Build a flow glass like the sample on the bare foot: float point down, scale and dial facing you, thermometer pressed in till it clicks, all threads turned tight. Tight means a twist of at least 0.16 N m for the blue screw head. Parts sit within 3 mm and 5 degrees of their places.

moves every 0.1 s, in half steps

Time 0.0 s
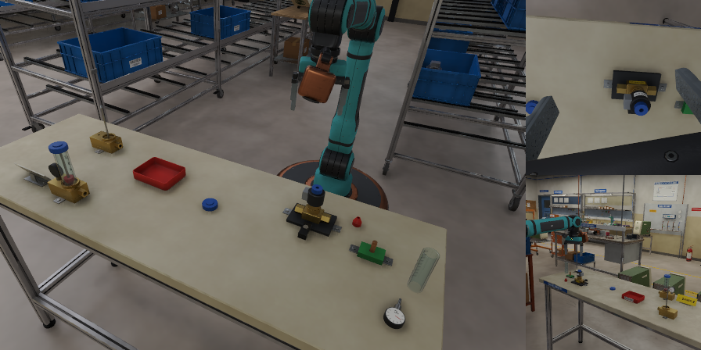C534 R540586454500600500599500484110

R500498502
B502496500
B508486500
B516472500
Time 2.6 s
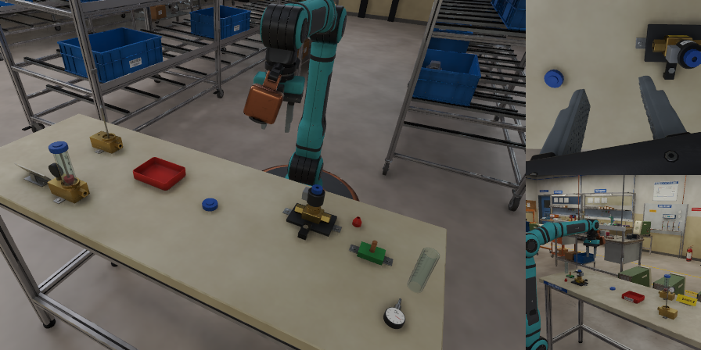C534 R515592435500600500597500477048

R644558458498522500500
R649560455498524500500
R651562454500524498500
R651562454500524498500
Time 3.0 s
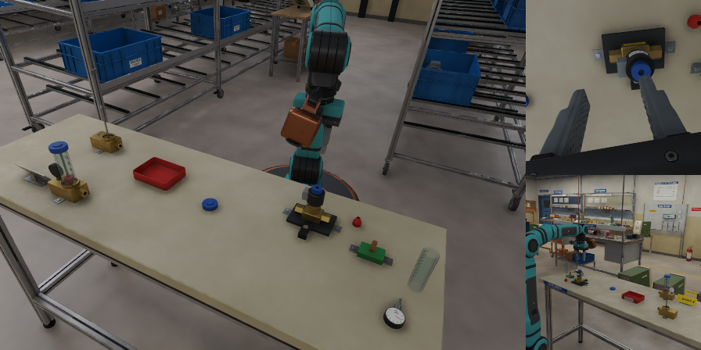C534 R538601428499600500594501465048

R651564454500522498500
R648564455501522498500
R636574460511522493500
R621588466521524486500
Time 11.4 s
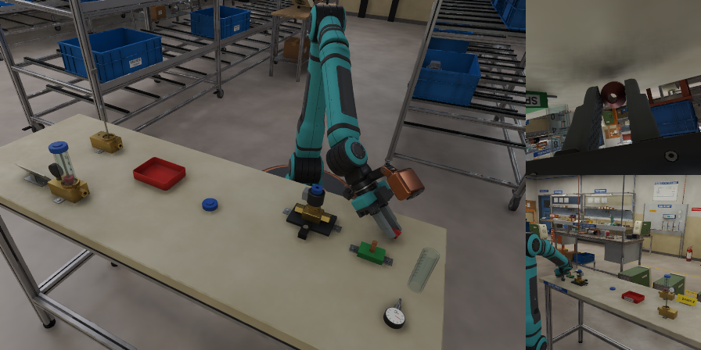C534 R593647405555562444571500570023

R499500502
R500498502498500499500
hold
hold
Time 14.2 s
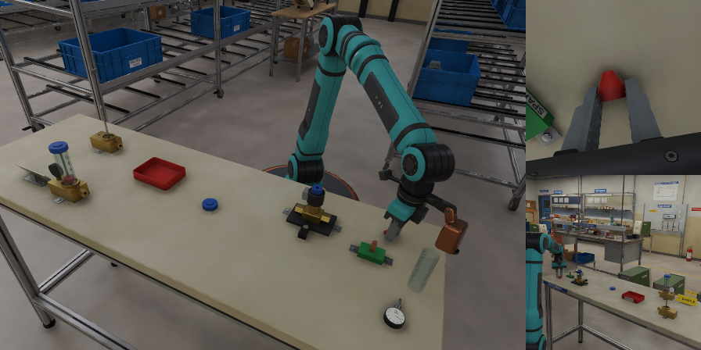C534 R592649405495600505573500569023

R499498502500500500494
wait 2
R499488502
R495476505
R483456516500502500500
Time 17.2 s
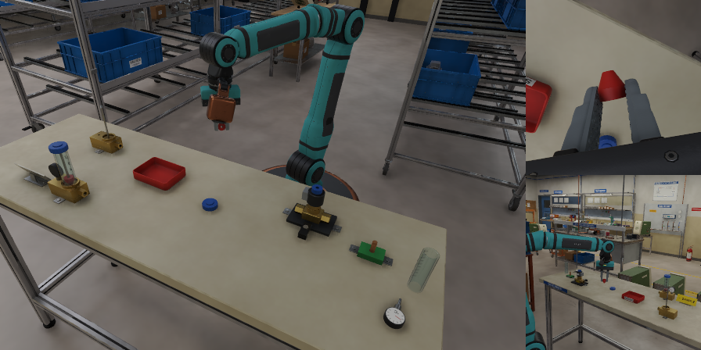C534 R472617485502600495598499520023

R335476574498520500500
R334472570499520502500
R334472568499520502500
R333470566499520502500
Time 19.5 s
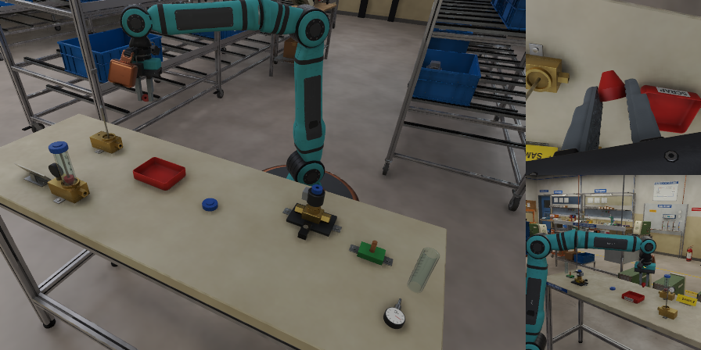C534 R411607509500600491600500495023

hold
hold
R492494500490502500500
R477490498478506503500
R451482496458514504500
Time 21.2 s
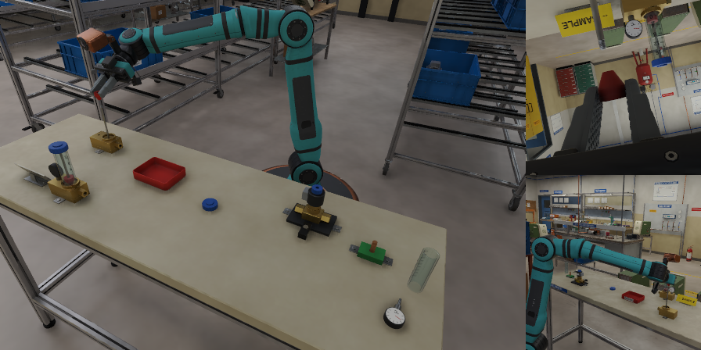C534 R375601502466546418592500462023

hold
R502498501
hold
R502498501
R502500501
R502504501
R502512500
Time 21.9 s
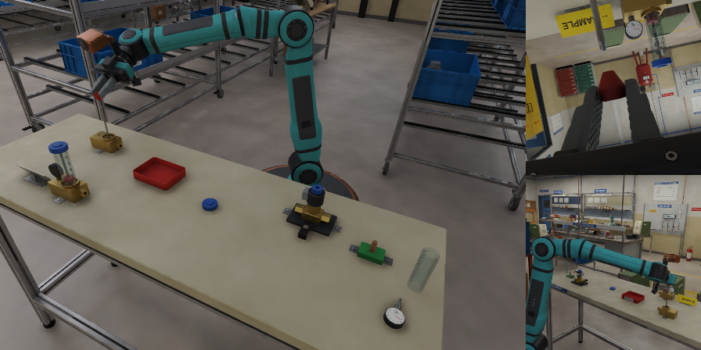C534 R375601502466546418592500462023

R500520500
R500528500
R502536501
R502550501
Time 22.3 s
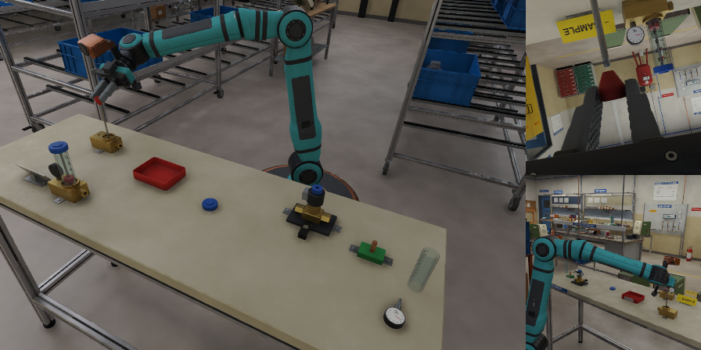C534 R375606501466546418592500462023

R502562501
R502584501
R502590501
R502594500
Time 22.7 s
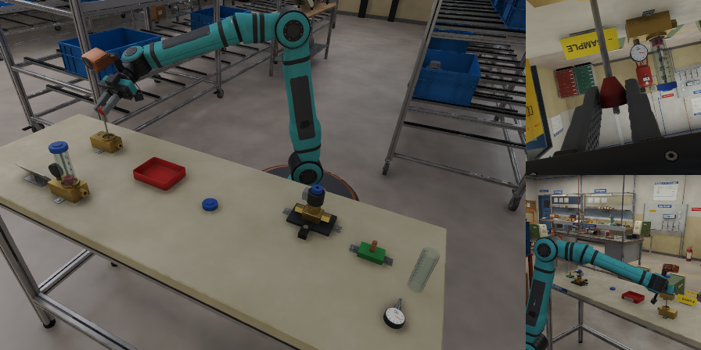C534 R375617501466546418592500462023

R502590501
R502582501
R502570501
R502550501
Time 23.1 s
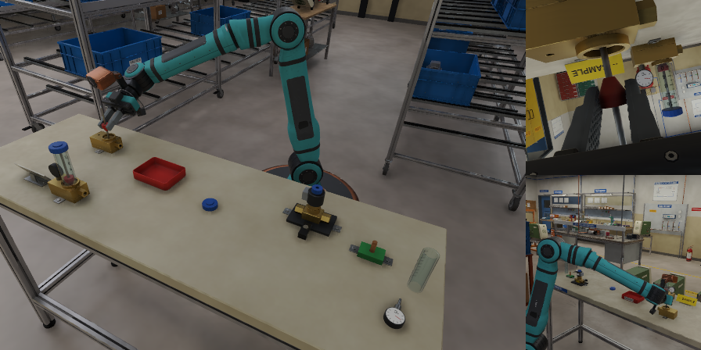C534 R375631501466546418592500462023

R502530501
R502514501
hold
hold
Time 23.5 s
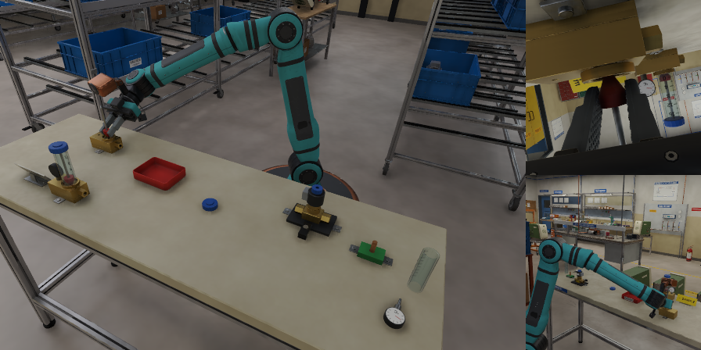C534 R375635501466546418592500462023

hold
R502498501500500500511
hold
hold
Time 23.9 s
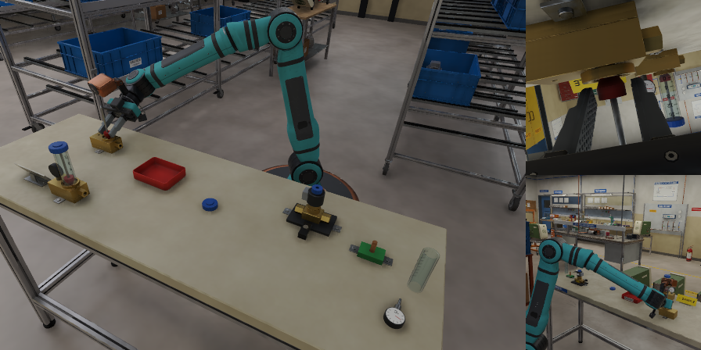C534 R375635501466546418592500462034

hold
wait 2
R504490509
R509480518
R515456529502500500500
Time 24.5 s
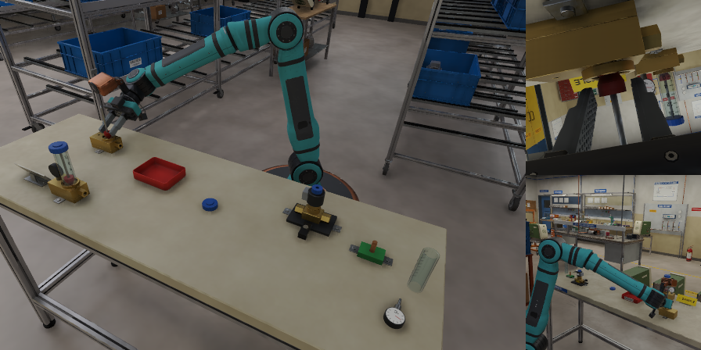C534 R376634503466546418592499462034

R523430534504502499528
R528394528510502498500
R530366519513502495500
R528340505519502493500
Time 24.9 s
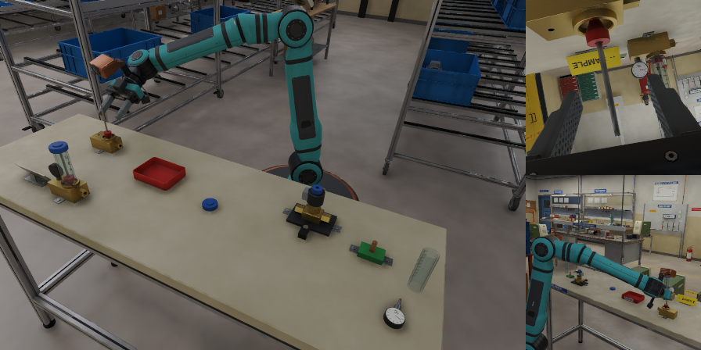C534 R380618506466551421592500461062

R527326493522502490500
R536328479522502490500
R548342468522502490500
R570374450522504490500
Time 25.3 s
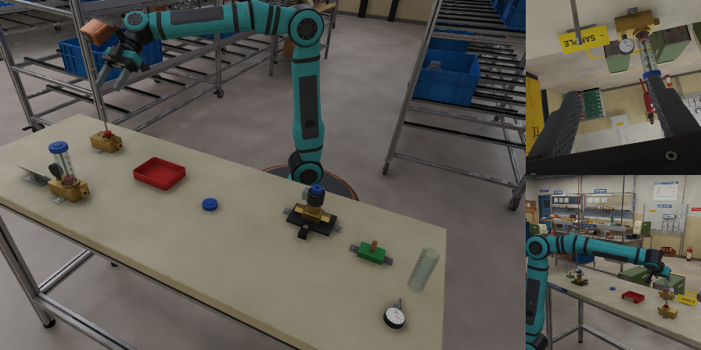C534 R385593503469562428592500460062

R594408429522502490500
R618446409524504490500
R635472394524502490500
R645488388522502490500
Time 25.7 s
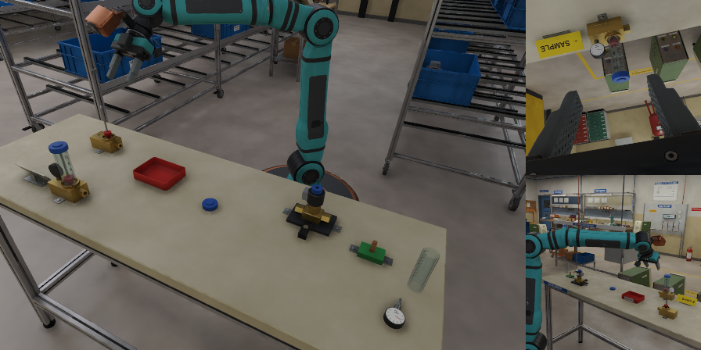C534 R403584489471573438591500458062

R651494384522502490500
R650496382522502488500
R652496382522502488500
R652498382522502488500
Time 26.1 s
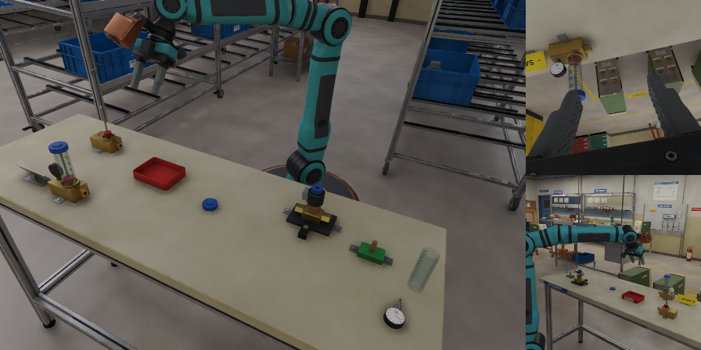C534 R426584470475582448590500457062

R652498382522502488500
R652498382522502488500
R652498382522502488500
R652498382522502488500
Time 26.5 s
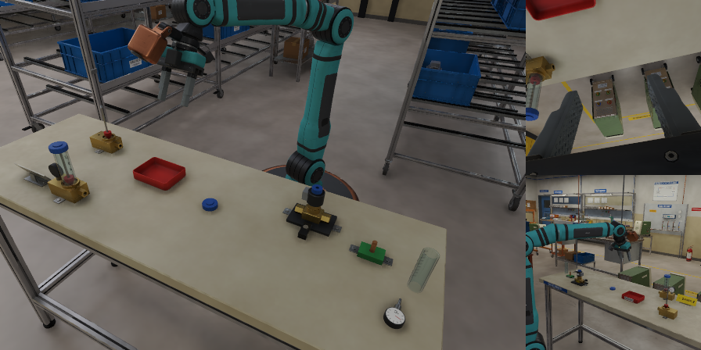C534 R449584452479589459589500455062

R652496382522502488500
R652498380523502486500
R653496379523502486500
R653500379523502486500
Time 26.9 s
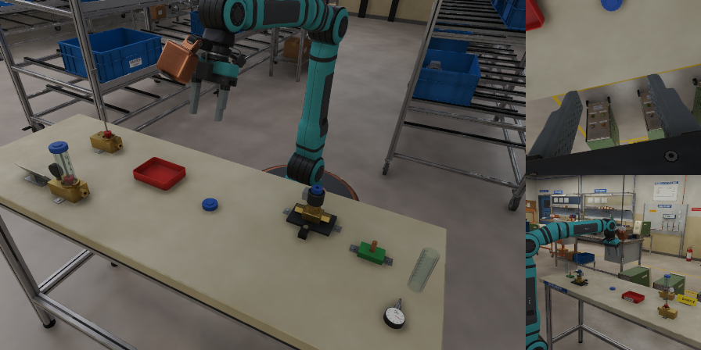C534 R473584433484594471589501454062

R653498379521500486500
R653498379521500486500
R652500380521502486500
R652502380523502486500
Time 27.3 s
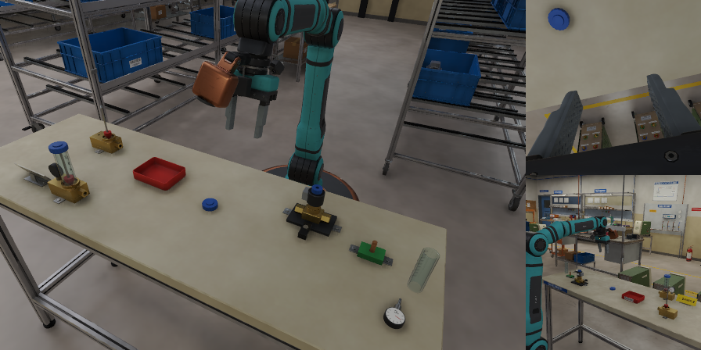C534 R496584414490598483588501453062

R650508380523502484500
R648524383523502484500
R643542386521502485500
R638564392521502486500
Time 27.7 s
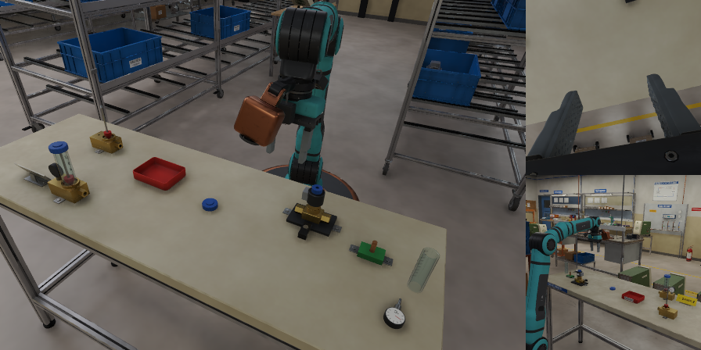C534 R519588396496600495588501452062

R635580394523502486500
R631592397523502484500
R629600398523502484500
R627602398523502484500
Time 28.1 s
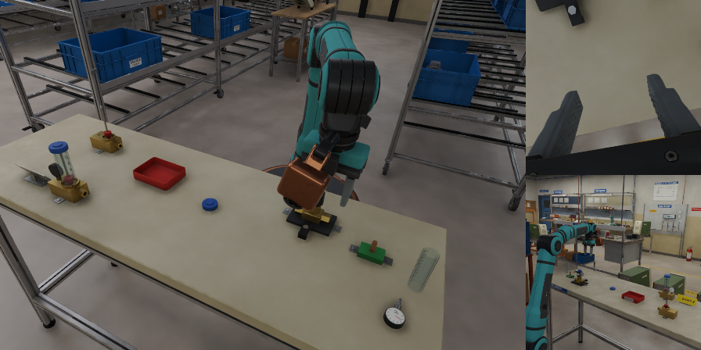C534 R540602380503600507587501451062

R627602398521502485500
R627604398521502485500
R625602399521502485500
R622602404521502485500
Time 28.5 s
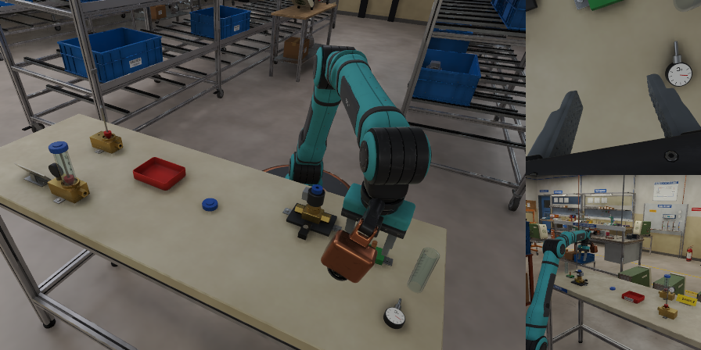C534 R560618364511598519586500450062

R615602408521502486500
R597598424517502487500
R576588440514502490500
R547568464
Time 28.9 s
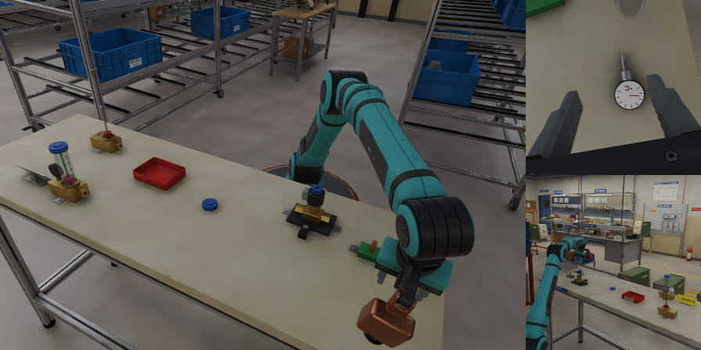C534 R575633352516595528586501449062

R524548482
hold
R502512500
hold
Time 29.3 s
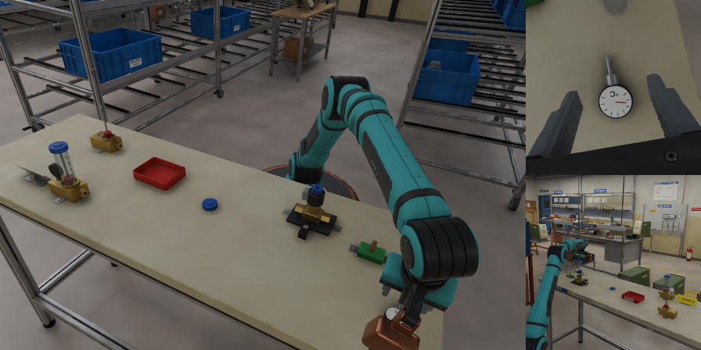C534 R577638350517594529586500449062

hold
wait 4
R497496503
R495496503
hold
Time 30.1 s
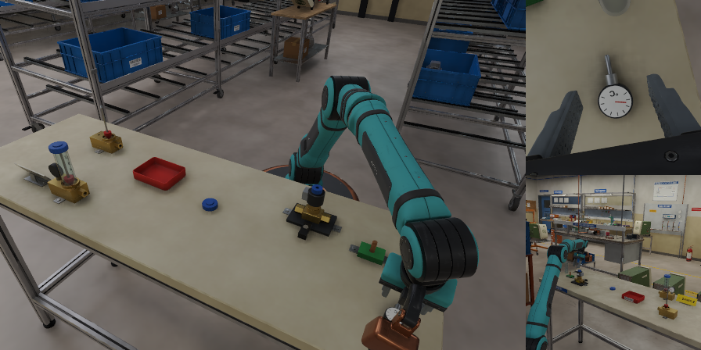C534 R577639350517594529586500449062

hold
hold
R493508496500502500500
R487522491
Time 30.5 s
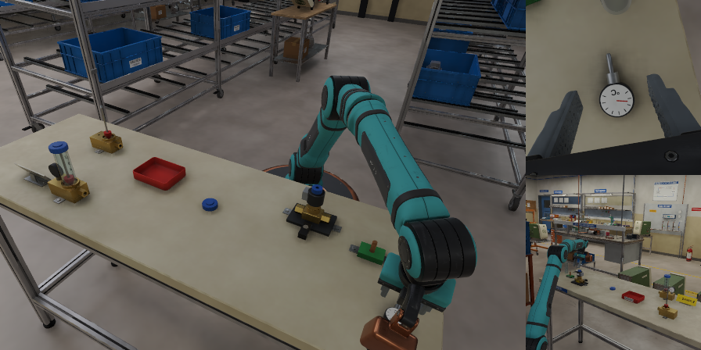C534 R576639350517594529586500448062

R484540485500504500500
R484552487
R490548492
R493536498500502500500
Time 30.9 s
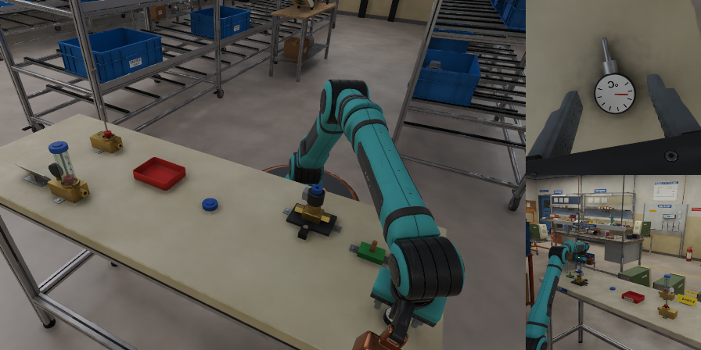C534 R574647348518594529585500447062

R498520500
R499506502
hold
R499498502500500500460
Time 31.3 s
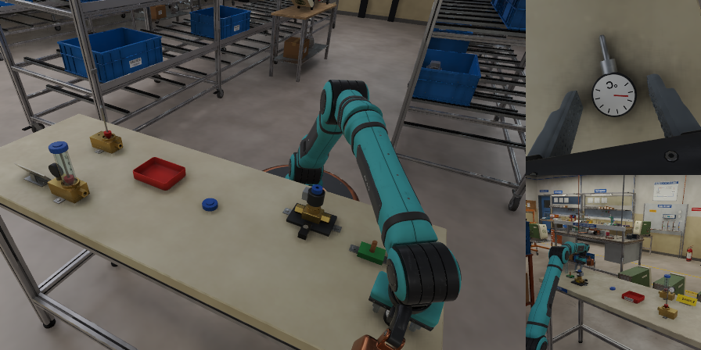C534 R574649348518594529585500447062

R499498502500500500460
R499498502500500500460
R499496502500500498460
hold
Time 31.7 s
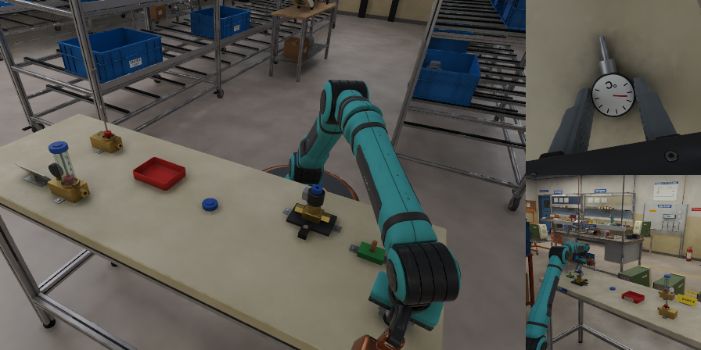C534 R574649348518594529585500447038

hold
hold
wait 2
R499488502
R497474503
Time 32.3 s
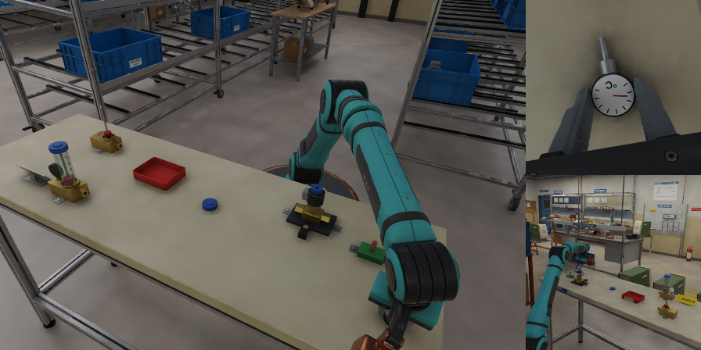C534 R574648348519594529585500447038

R488450511499500502500
R477430522497500503500
R453416543491500506500
R431416561487498507500
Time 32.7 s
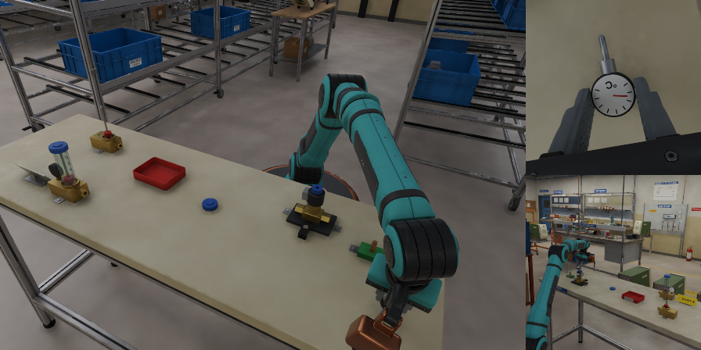C534 R570638351517595527585500447038

R405430583484498510500
R388450598483498513500
R377468609481498513500
R370478615479498514500
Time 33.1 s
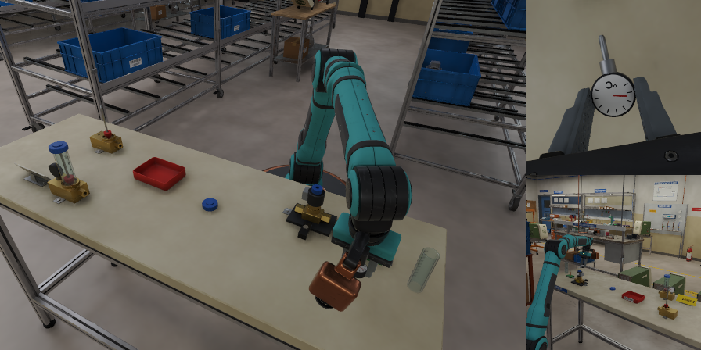C534 R553631366511598517585500447038

R366484618477496516500
R366486618477498516500
R366486618477498516500
R366488618479498515500
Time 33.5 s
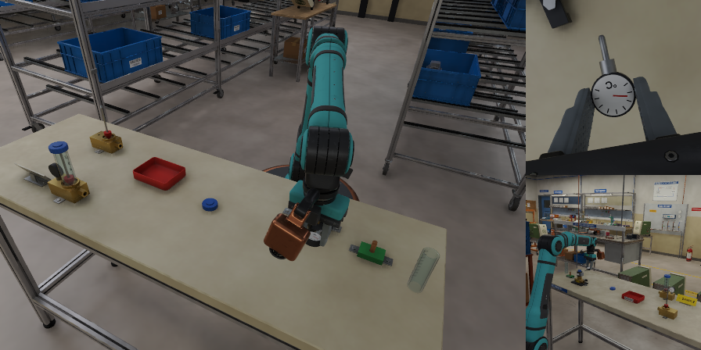C534 R534629381504600507586500448038

R366488618477498516500
R366488618477498516500
R368486617477498516500
R368486617479498515500
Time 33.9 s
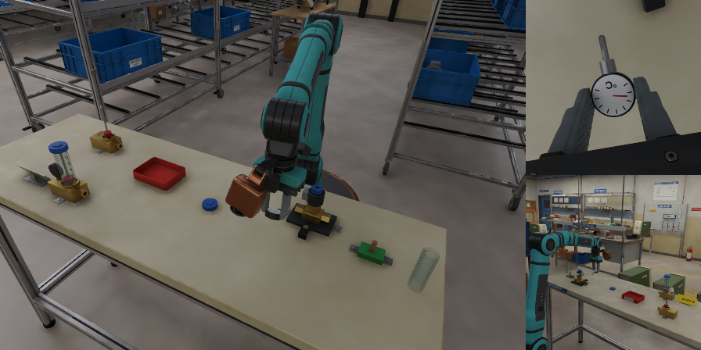C534 R511627402496600493586500449038

R368486617479498515500
R366486618479498515500
R366486618477498514500
R368486617477498514500
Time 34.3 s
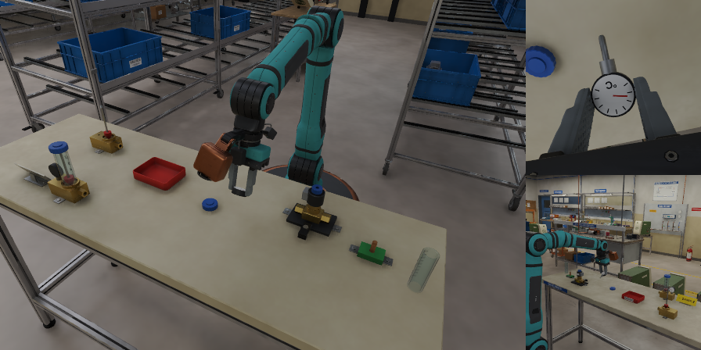C534 R490626419489598481587500450038

R368486617477498516500
R368486617477498516500
R368488617477498516500
R366488618479498515500
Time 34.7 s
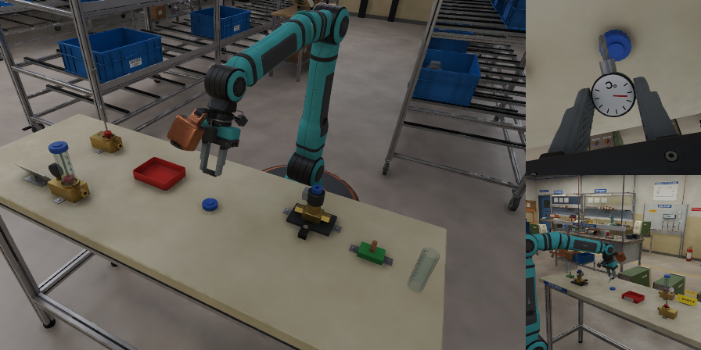C534 R469624437483593468588500452038

R366486618479500515500
R366486616479500514500
R366484618477500514500
R366486618477498514500
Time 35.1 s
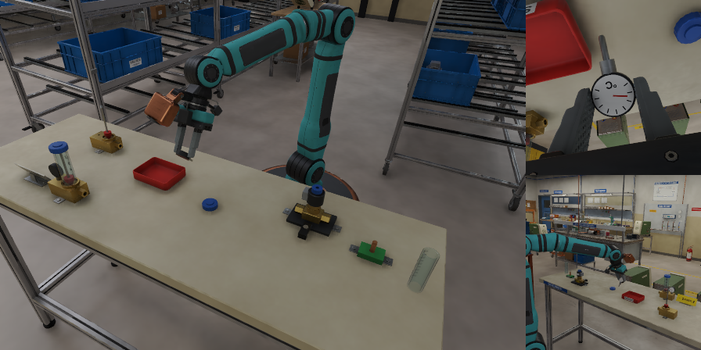C534 R448622455477587457588500452038

R366486618477498516500
R366486618477498516500
R366486618477500514500
R364486618479500514500
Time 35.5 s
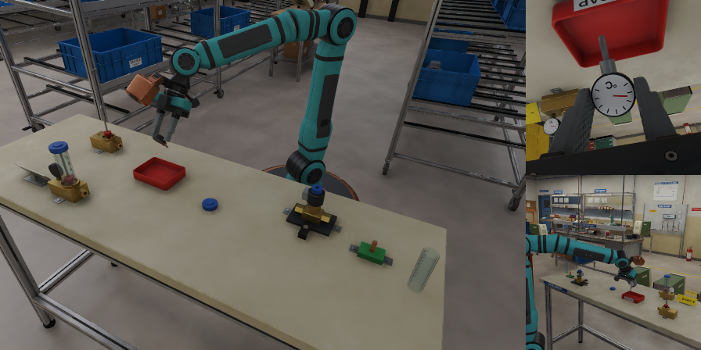C534 R427621473472579446589500454038

R364486618479500514500
R364486618477500514500
R366486618477500514500
R366486618477500514500
